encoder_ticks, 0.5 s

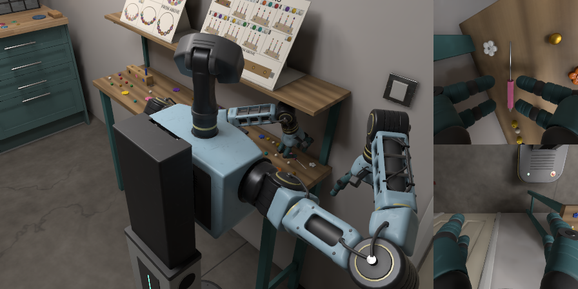R joints 65 110 -29 136 125 -109 -54, 251 -351 1071, 0 0 -100, 0 100 0, 112, tips 19 -66 131, 19 66 131, -19 66 131, -19 -66 131. L joints 56 19 -58 88 -137 88 -145, 562 41 841, 34 -12 -93, -88 30 -36, 24, tips 19 20 109, 19 -20 110, -19 -20 110, -19 20 110. Torso joints 634. Base. Camera -452 -585 1706, 55 59 -58, 73 -68 1
2791,3299,1722,3592,3466,810,1437,112,19,-66,131,19,66,131,-19,66,131,-19,-66,131,2680,2261,1383,3055,492,3048,404,24,19,20,109,19,-20,110,-19,-20,110,-19,20,110,634,0,0,2048

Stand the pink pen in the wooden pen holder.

2792,3300,1722,3592,3468,810,1438,112,19,-66,131,19,66,131,-19,66,131,-19,-66,131,2758,2130,1404,2705,645,3110,261,18,19,18,109,19,-18,109,-19,-18,109,-19,18,109,634,0,0,2048
